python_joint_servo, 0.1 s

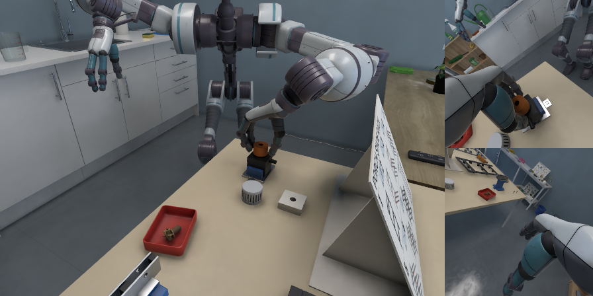R joints 37 115 4 133 82 -51 56, 594 -360 982, 0 0 -100, 100 0 0, 119, tips 21 -14 152, 30 130 154, 6 130 155. L joints 117 43 -77 84 117 -87 -76, 762 164 842, 1 1 -100, 45 89 2, 48, tips 21 -24 153, 34 -92 155, 9 -92 155. Torso joints 278. Base. Camera 1468 123 1240, -86 -9 -50, -11 99 0
right.servo_j([0.652, 2.016, 0.075, 2.328, 1.429, -0.895, 0.970])
right.gripper.move(0.119)
right.move_thumb(0.021, -0.014, 0.152)
right.move_index(0.030, 0.130, 0.154)
right.move_middle(0.006, 0.130, 0.155)
left.servo_j([2.038, 0.744, -1.349, 1.461, 2.051, -1.515, -1.333])
left.gripper.move(0.048)
left.move_thumb(0.021, -0.024, 0.153)
left.move_index(0.034, -0.092, 0.155)
left.move_middle(0.009, -0.092, 0.155)
torso.move(0.278)
base.move(0.000, 0.000, 0.000)

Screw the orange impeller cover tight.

right.servo_j([0.650, 2.016, 0.074, 2.327, 1.428, -0.894, 0.969])
left.servo_j([2.036, 0.862, -1.369, 1.625, 1.951, -1.216, -0.900])
left.gripper.move(0.047)
